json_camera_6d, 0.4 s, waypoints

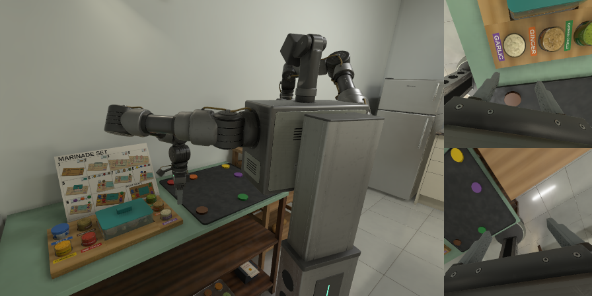R 371 -170 1319, -3 95 30, 95 -7 31, 110. L -196 223 1007, -7 96 29, -29 -29 91, 71. Base. Camera 1402, 3 -95 -30
{"right": {"position": [0.371, -0.170, 1.319], "rotation": [-0.314, -0.292, 0.903, 0.949, -0.071, 0.307], "gripper": 0.110}, "left": {"position": [-0.196, 0.223, 1.007], "rotation": [-0.953, 0.016, -0.301, -0.293, -0.294, 0.910], "gripper": 0.071}, "base": [0.000, 0.000, 0.000]}

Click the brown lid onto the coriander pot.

{"right": {"position": [0.371, -0.170, 1.319], "rotation": [-0.314, -0.292, 0.903, 0.949, -0.070, 0.307], "gripper": 0.110}, "left": {"position": [-0.106, 0.241, 1.049], "rotation": [-0.965, 0.051, -0.257, -0.260, -0.295, 0.919], "gripper": 0.071}, "base": [0.000, 0.000, 0.000]}
